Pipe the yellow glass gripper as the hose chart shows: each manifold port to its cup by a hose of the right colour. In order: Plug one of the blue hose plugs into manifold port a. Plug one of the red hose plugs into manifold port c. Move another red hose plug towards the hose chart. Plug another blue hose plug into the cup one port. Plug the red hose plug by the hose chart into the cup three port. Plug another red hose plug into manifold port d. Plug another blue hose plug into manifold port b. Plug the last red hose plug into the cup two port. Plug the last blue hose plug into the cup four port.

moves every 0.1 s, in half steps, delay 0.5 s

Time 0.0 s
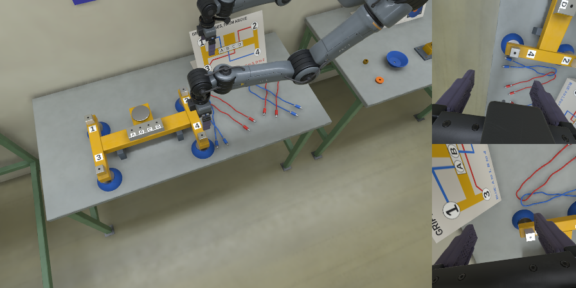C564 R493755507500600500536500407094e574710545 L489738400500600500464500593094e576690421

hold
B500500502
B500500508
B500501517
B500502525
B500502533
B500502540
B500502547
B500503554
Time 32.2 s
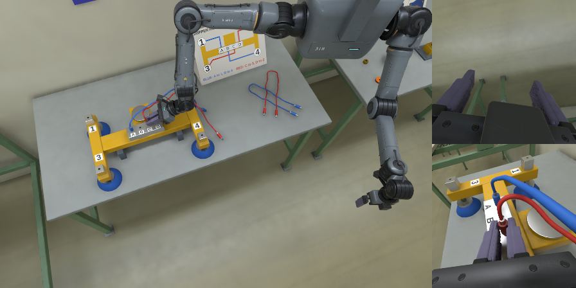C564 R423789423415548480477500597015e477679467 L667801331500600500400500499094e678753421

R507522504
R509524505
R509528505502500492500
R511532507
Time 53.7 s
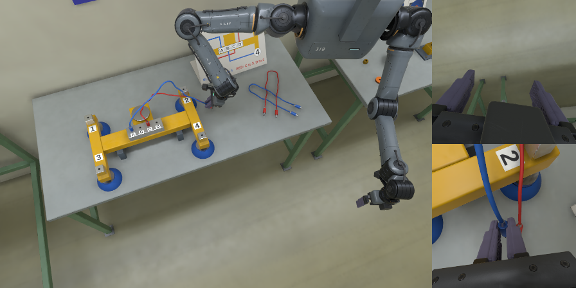C564 R491807460453588509493486599014e476693474 L668801331500600500400500499094e678754421

R402448485489508503500e527480551
R402452485490506506500e517490528
R401454483492504508500e512492518
R398456484495502511500e505494505
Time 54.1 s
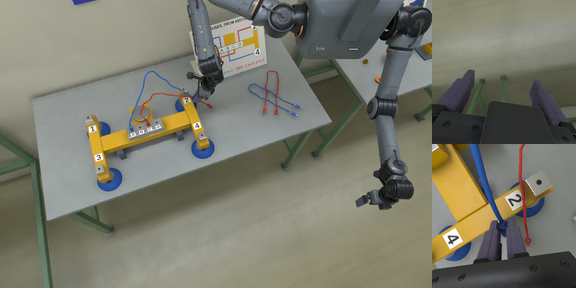C564 R475791457457590501502500600014e482674502 L668801331500600500400500499094e678754421

R398458484496502513500e499500498
R398460484496500513500e494502490
R397462482498498516500e492502485
R395462481499496518500e490504483
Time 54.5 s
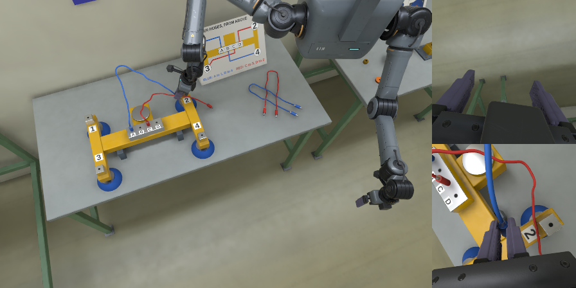C564 R454780453455589496507508599014e488669513 L668801331500600500400500499094e678753421

R395462481501494519500e487508478
R395466481502494521500e485510473
R394468479502492523500e483514470
R394468479504492524500
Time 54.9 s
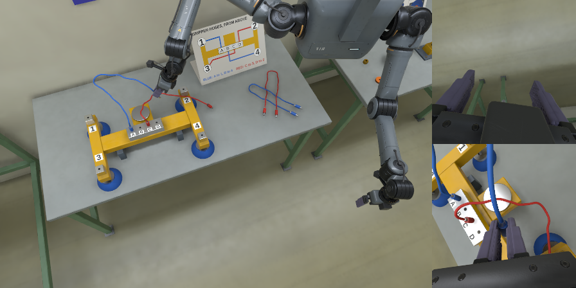C564 R433772450448585494507512599014e488669513 L668801331500600500400500499094e678754421

R394470479506490524500
R394472477506488524500
R397472476505488526500
R404474473505488526500
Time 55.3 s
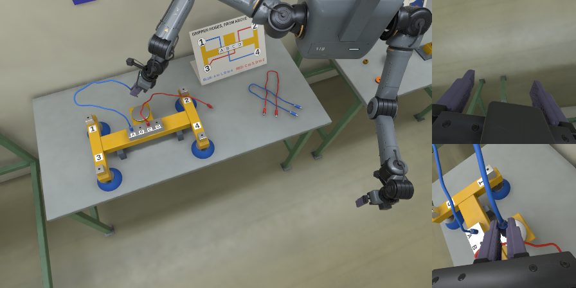C564 R407763445435576492501512599014e485670508 L668801331500600500400500499094e678754421

R412478472506488522500
R432482475505490518500
R454486479505492514500
R478494488502496509500
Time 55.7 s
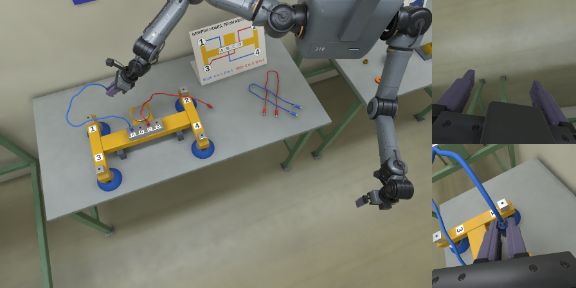C564 R383756440424564489491507599014e481673499 L668801331500600500400500499094e678754421

R495500495
R500500500
hold
hold
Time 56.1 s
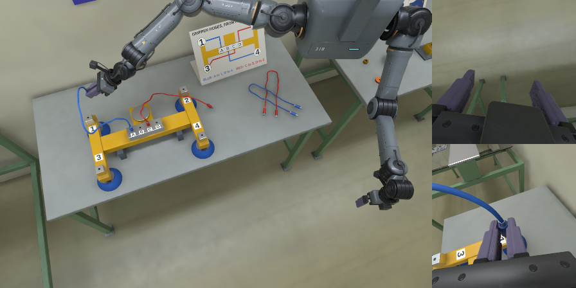C564 R365751435416552484482501598014e477679488 L668801331500600500400500499094e678754421

R500504500e501508504 L500504500
R500514500e501518504 L500514500e500512500
R500526500e499526502 L500526500e500526500
R500538500e500536500 L500538500e500538500
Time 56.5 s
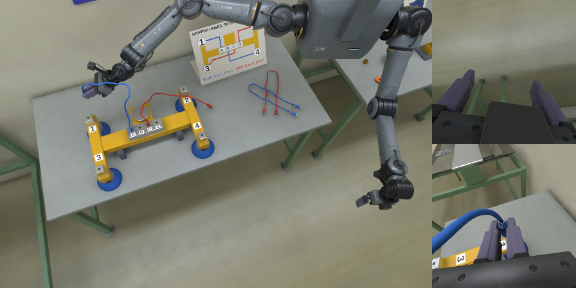C564 R364751434415550484481500598014e477680486 L668801331500600500400500499094e678754421

R500548500e501544498 L500548500e500542500
R500550500e499544498 L500550500e500542500
R500546500e501542498 L500546500e500542500
R501542498e500542500 L500542500e500542500
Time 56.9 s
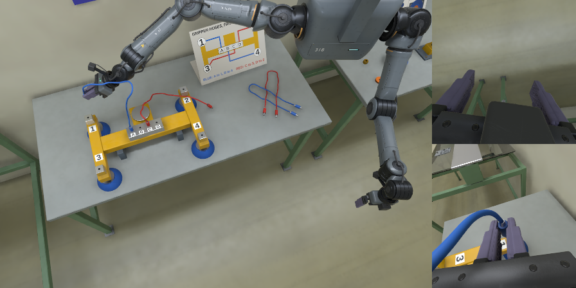C564 R364753434415550484481500598014e477682486 L668804331500600500400500499094e678755421

R501540498e499540502 L500540500e500542500
R500540500e500540500 L500540500e500542500
R500542500e500542500 L500542500e500542500
R500540500e499542502 L500540500e500542500
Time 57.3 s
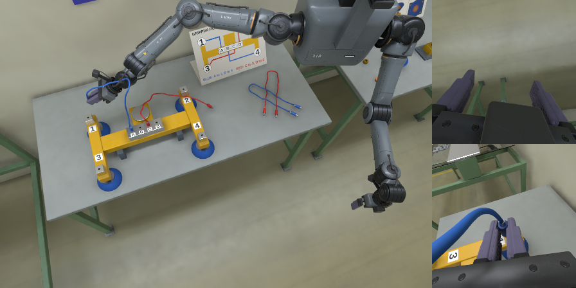C564 R364764434415550484481500598014e477691485 L668814331500600500400500499094e678764421

R500540500e499540502 L500540500e500542500
R500540500e499540502 L500540500e500542500
R500534500e501538504 L500534500e500540500
R500522500e500530506 L500522500e500534500
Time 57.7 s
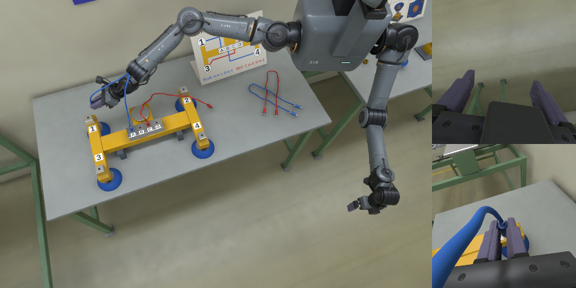C564 R364773434415550484481500598014e477701485 L668824331500600500400500499094e678773421

hold
hold
hold
hold
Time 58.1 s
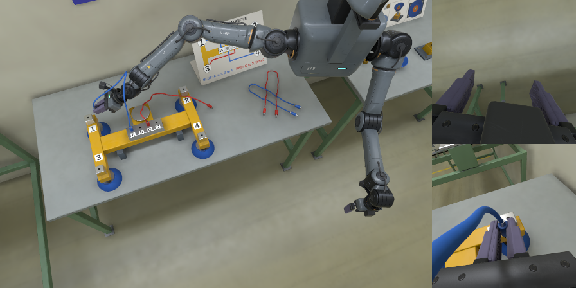C564 R364782434415550484481500598014e477710485 L668833331500600500400500499094e678782421

hold
R478502498
R455502496500498500500
R446506493499498502500
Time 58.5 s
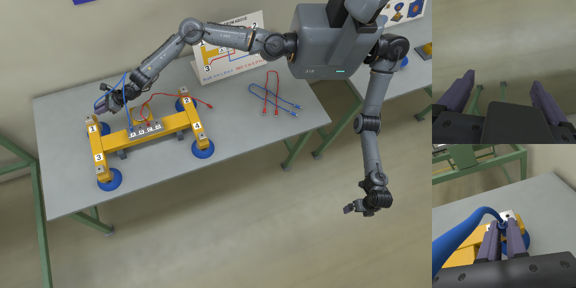C564 R364784434415550484481500598014e477714486 L668834331500600500400500499094e678787421

R445512495
R459516497
R476514497
R488512499
R496510499
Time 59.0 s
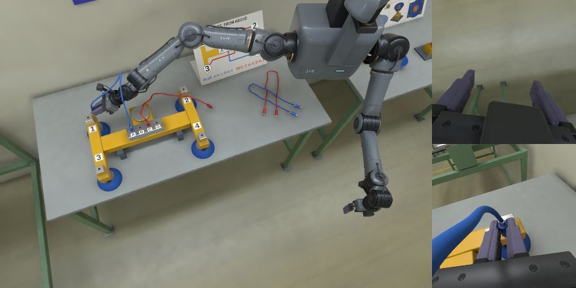C564 R359784433415550483480500598014e476717482 L668834331500600500400500499094e678787421

R500506500
R500506500
R500508500
R502510499
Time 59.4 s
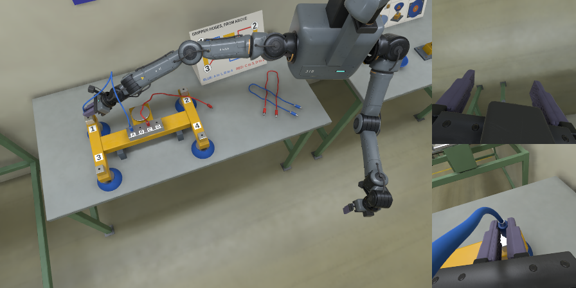C564 R350786433415549483480500598014e476727469 L668834331500600500400500499094e678787421

R502512499
R505514497501498498500
R505512497
hold
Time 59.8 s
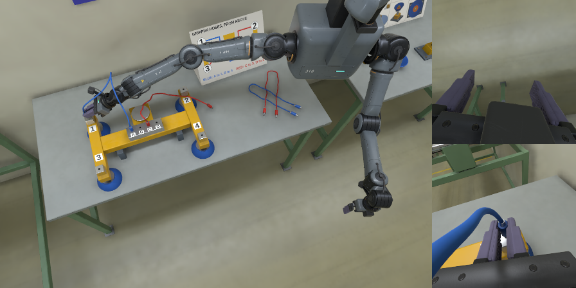C564 R349788432415549483480500598014e476729467 L668834331500600500400500499094e678787421

hold
hold
hold
R505510497501500496500
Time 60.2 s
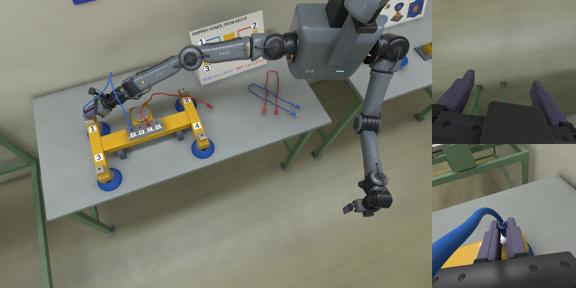C564 R349790432414548483480500598014e476730467 L667834331500600500400500499094e678787421

R505516497502500494500
R507524496
R510530494502498494500
R513534491
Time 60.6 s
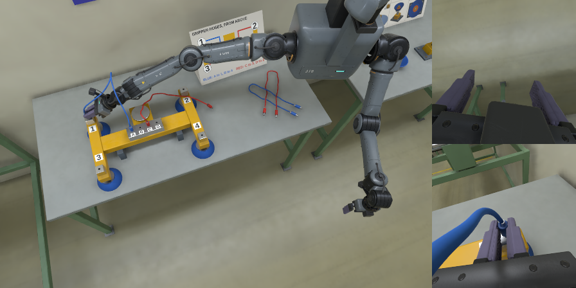C564 R349791432414549482480500598014e477730466 L667835331500600500400500499094e678787421

R515534492502498494500
R515532492
hold
hold
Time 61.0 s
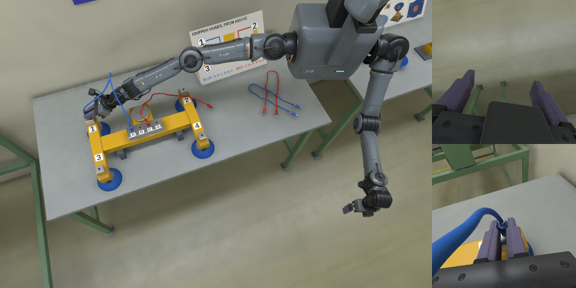C564 R349791432415549483480500598014e477731465 L667834331500600500400500499094e678787421

R510522494502500494500
R505512497501500496500
R500504500501500498500
R499498502500500500500
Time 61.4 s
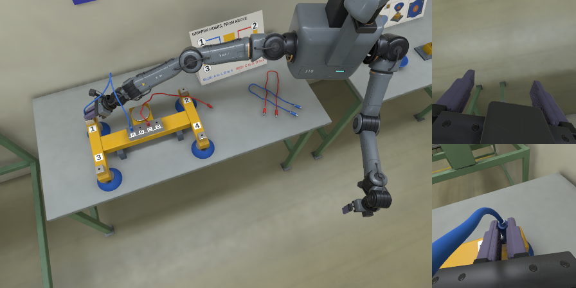C564 R349792432415549483480500598014e477732465 L667835331500600500400500499094e678787421

R498496501
L500500500
hold
hold
R498496501500500500514
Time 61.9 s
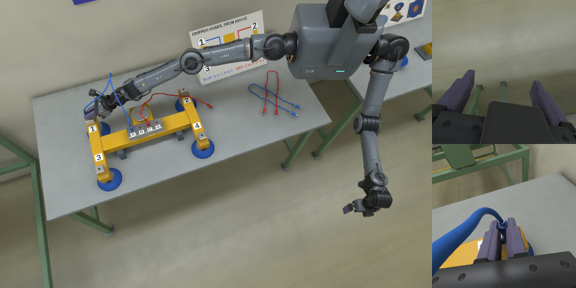C564 R349792432415549483480500598014e477733464 L668835331500600500400500499094e678787421

hold
hold
R498496501499502502500
hold
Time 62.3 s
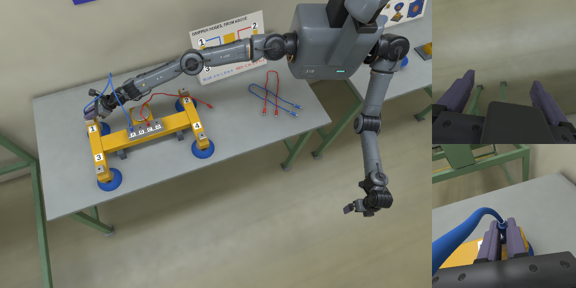C564 R349792432415550482480500598014e477733464 L668834331500600500400500499094e678787421

hold
hold
hold
hold
R512494501
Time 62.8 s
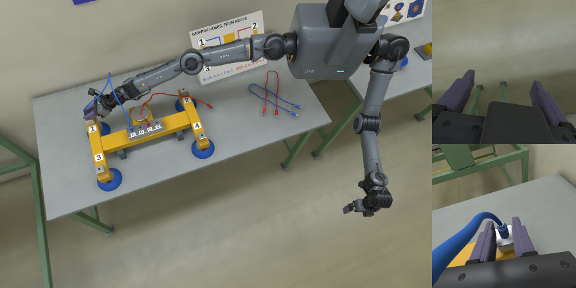C564 R348792433415549483480500598028e477733464 L667835331500600500400500499094e678787421

R525488507
R531484523497496497500
R537490537493494494500
R543492553493496496500
R550496559495496496500e511446580
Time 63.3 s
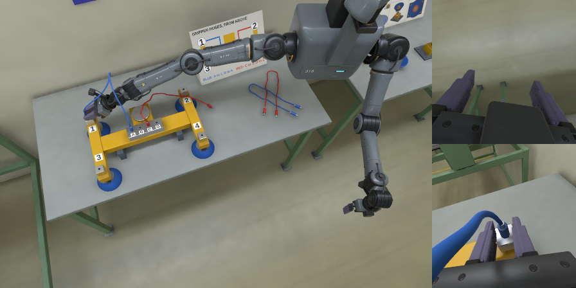C564 R348792433415549483480500598028e477733464 L668835331500600500400500499094e678787421

R551494558501498498500
R546494550504502501500
R537494539505504504500
R527496528507504504500
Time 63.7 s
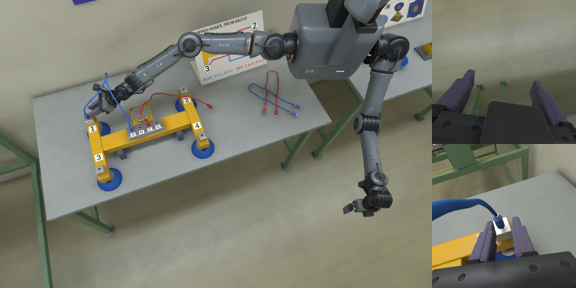C564 R354789436416550481479502598028e476720478 L668835331500600500400500499094e678787421

R514498516
hold
hold
hold
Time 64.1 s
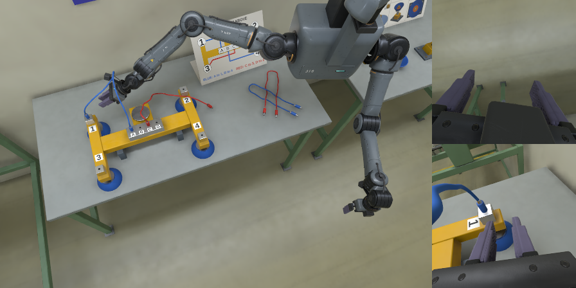C564 R366787450416551479478503598028e479708494 L668835331500600500400500499094e678787421

R505502518
R510504540
R517504559
R527504568
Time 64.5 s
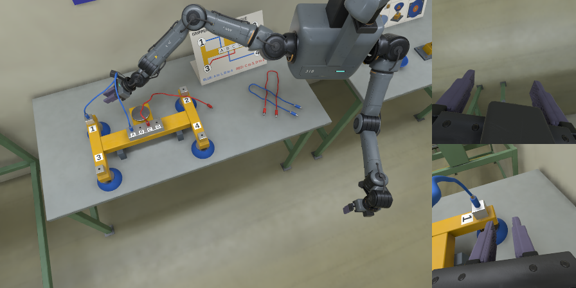C564 R370787454415550482480500598028e481705497 L668835331500600500400500499094e678787421

R542502567e523474544
R555500563
R565498551
R566498539
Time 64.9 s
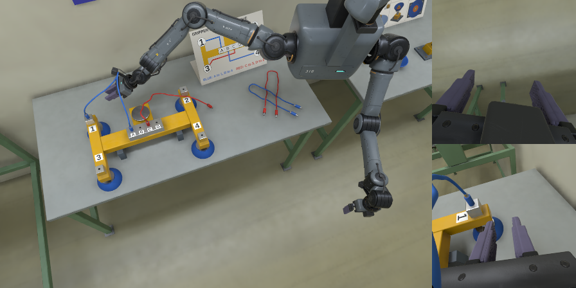C564 R371787459415550482480500598028e481703499 L668835331500600500400500499094e678787421

R557498528
R543498518
R523498508
hold
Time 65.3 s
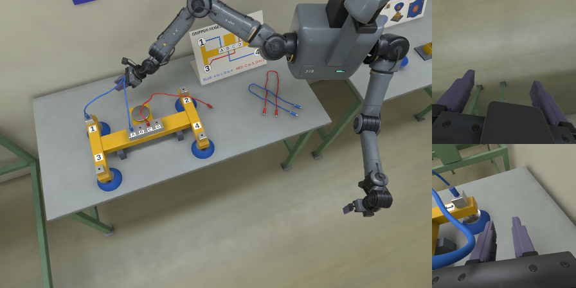C564 R382787474415550483480500598028e486697507 L668835331500600500400500499094e678787421

hold
hold
hold
hold
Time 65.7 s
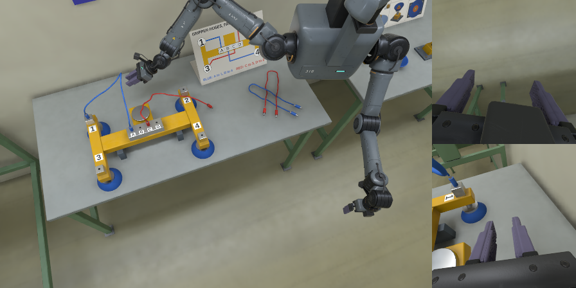C564 R393787480415550483480500598028e492690513 L668835331500600500400500499094e678787421

hold
hold
hold
hold
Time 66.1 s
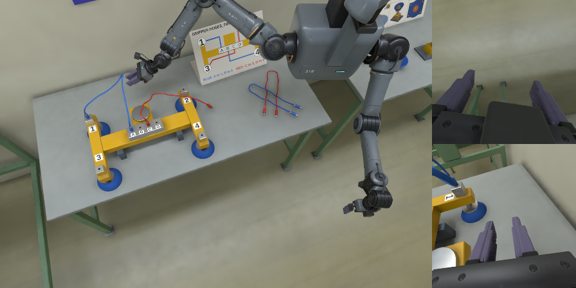C564 R393787480415550482480500598028e492690513 L668835331500600500400500499094e678787421

hold
R500498500 L500498500
R500490500e501492504 L500490500e500488500
R499476502e501478504 L500476500e500474500
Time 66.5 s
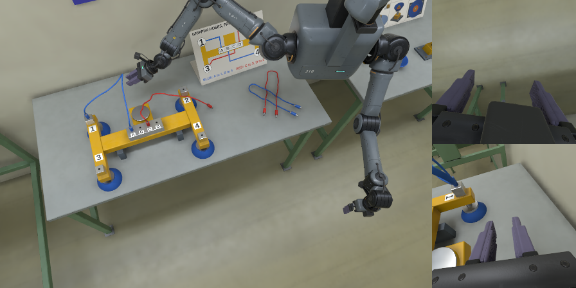C564 R393787480415550482480500598028e492690513 L668835331500600500400500499094e678787421

R499462502e501464502 L500462500e500464500
R500452500e504456501 L500452500e500460500
R500450500e504454501 L500450500e500458500
R500456500e500458500 L500456500e500458500
R500458500e500458500 L500458500e500458500
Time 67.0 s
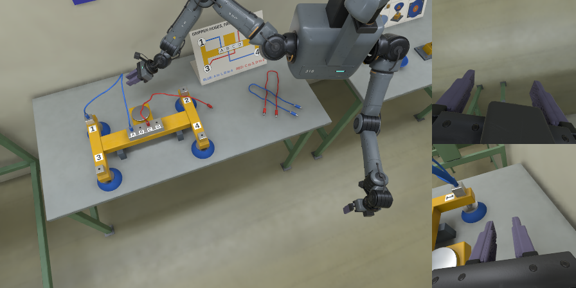C564 R393786480415550482480500598028e493689514 L668834331500600500400500499094e678786421

R500460500e500460500 L500460500e500458500
R500458500e500458500 L500458500e500458500
R500458500e500458500 L500458500e500458500
R500460500e498460499 L500462500e500460500
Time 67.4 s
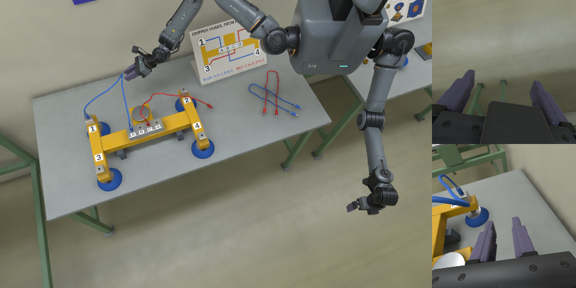C564 R393776480415550482480500598028e493680514 L668823331500600500400500499094e678777421

R500462500e498462499 L500462500e500460500
R500464500e498462499 L500462500e500460500
R500472500e495468496 L500470500e500460500
R500484500e495482496 L500486500e500474500
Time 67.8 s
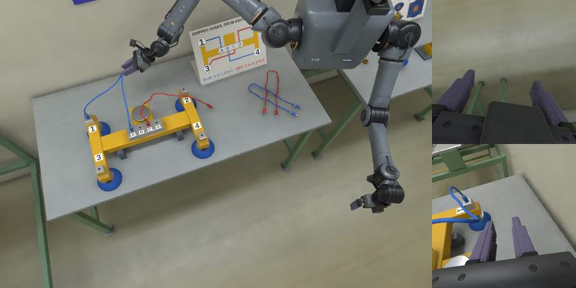C564 R393766480415550482480500598028e493670514 L668814331500600500400500499094e678768421

hold
hold
hold
hold
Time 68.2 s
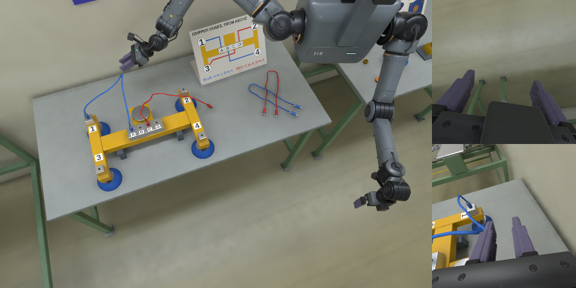C564 R393758480415550482480500598028e493661514 L668805331500600500400500499094e678759421

R504498499500500500506
R519496499503502503500
R537496500507502504500
R561498498512502503500
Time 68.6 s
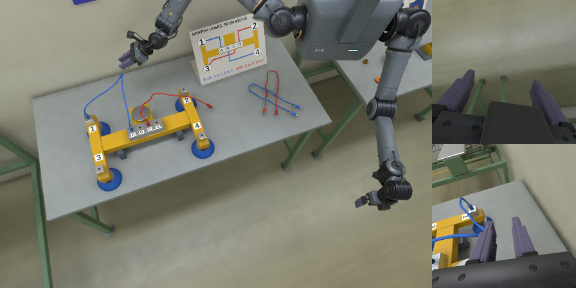C564 R393756480415550482480500598028e492659514 L668804331500600500400500499094e678755421

R578502497513502504500
R593512494515502504500e513480504
R602520493516502502500e506488500
R605528489515504500500e498496493
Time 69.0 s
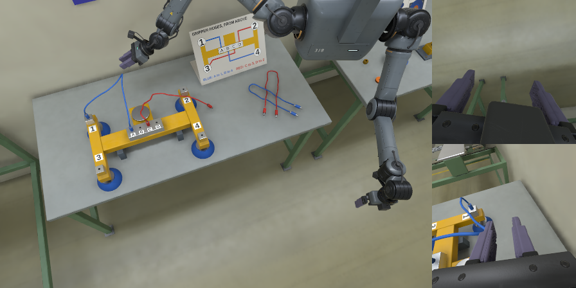C564 R395755480414549483480499598028e493658514 L668803331500600500400500499094e678755421

R601536488511504499500e487508486
R599544488509502496500e479518480
R599550488508502494500e469524469
R595554487505502491500e463532454
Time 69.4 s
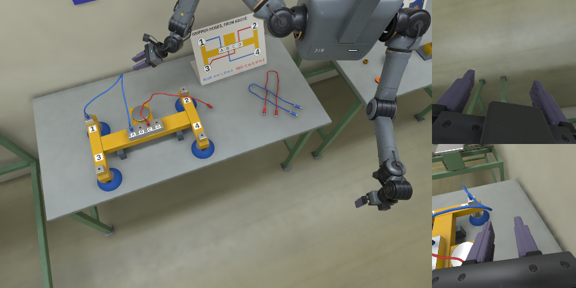C564 R412756479413548490482488598034e496653515 L668803331500600500400500499094e678755421

R594558484503502490500e452542435
R591562486501502488500e449556415
R589566487500500485500e447568398
R578562488498500485500e457576401
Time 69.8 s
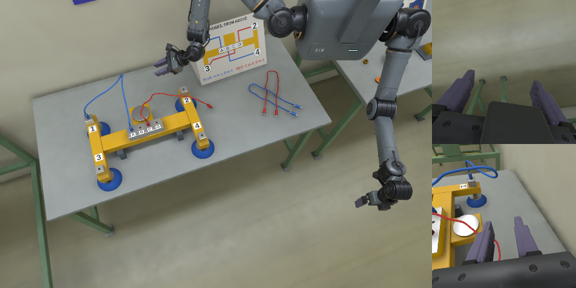C564 R435764477413550496484479597034e494653512 L668803331500600500400500499094e678755421

R569556490496500484500e470584415
R567556491494500484500e479594434 Le500498500
R572568493491500479500e486600459
R579578491488500476500
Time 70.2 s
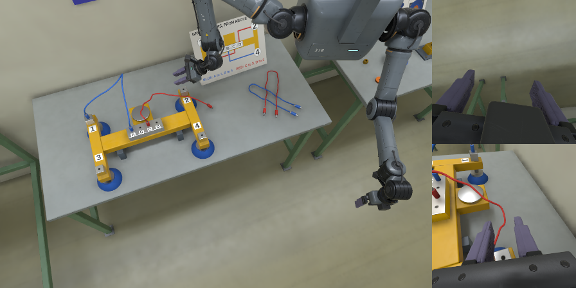C564 R456776473417556499484478596034e484663498 L668803331500600500400500499094e678755421

R579580491485498473500
R577580492483496470500
R571574499486496469500
R561562504487496472500
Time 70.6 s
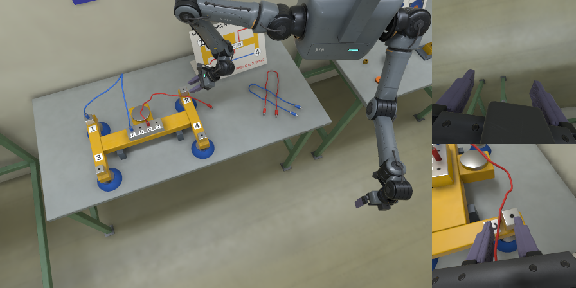C564 R471788472424565497481482597034e476681479 L668803331500600500400500499094e678755421

R545544508487496478500
R530528510492496485500
R515512506496498493500
hold
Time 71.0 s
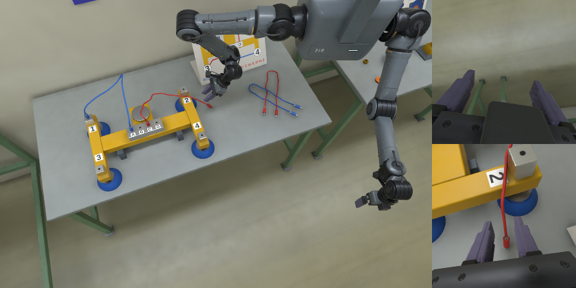C564 R488805470438578490478496597034e476698476 L668803331500600500400500499094e678755421

hold
hold
R484518498500502492500
R466534497502504484500
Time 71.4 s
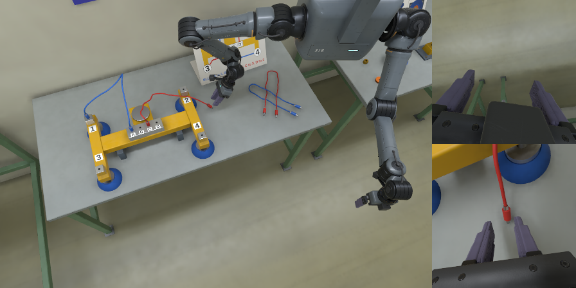C564 R501818471455587479475510596034e477705476 L668803331500600500400500499094e678755421

R461530498503504488500
R471524498502502492500
R487518496
R492508498
